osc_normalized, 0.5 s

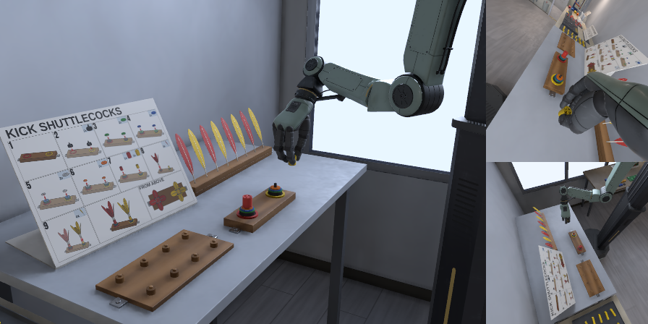R 425 133 926, 1 -1 -100, -22 98 -2, 12, tips 20 41 148, 31 71 150, 7 72 149, -13 51 68. Base. Camera -632 945 1344, 81 -49 -31, -52 -85 1

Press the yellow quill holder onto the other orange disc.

[-0.350, 0.494, 0.119, 0.001, 0.009, 0.553, 1.00, 0.000, 0.000, 0.000, 0.000, 0.000, 0.000, 0.000, 0.000, 0.000, 0.000, 0.000, 0.000, 0.000, 0.000, 0.000]
